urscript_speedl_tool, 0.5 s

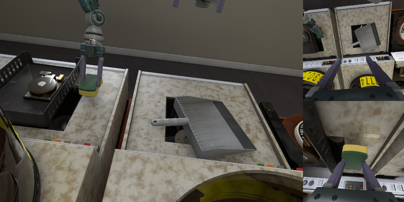R -184 462 601, -4 85 -53, 100 0 -8, 47. L 109 111 446, 0 100 0, 100 0 -7, 80. Camera 521, 6 66 75, 100 -10 0

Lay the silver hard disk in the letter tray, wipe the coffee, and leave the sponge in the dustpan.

speedl(in_tool([0.038, -0.029, 0.054, 0.02, 0.01, 0.01]), a=5) # right
rq_move(108) # right
speedl(in_tool([0.000, 0.000, 0.000, 0.00, 0.00, 0.00]), a=5) # left
rq_move(0) # left
